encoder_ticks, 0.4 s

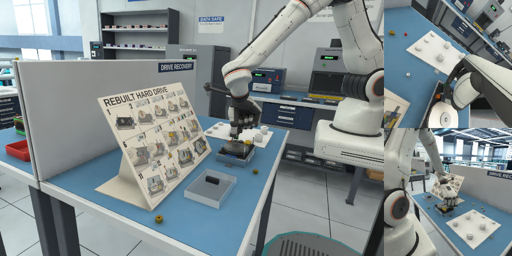R joints -38 27 111 -52 83 123, 470 181 50, -1 2 -100, -4 -100 -2, 0, tips 24 52 155, 26 79 157, 9 64 89, -15 61 80, -32 59 73. Torso joints 590. Base. Camera 218 1053 369, 45 -84 -31, -88 -48 4
1618,2355,3308,1459,2988,3443,0,24,52,155,26,79,157,9,64,89,-15,61,80,-32,59,73,590,0,0,2048

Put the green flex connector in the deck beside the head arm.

1616,2361,3306,1461,2984,3448,0,26,64,149,28,68,151,9,64,89,-14,61,80,-31,59,72,590,0,0,2048
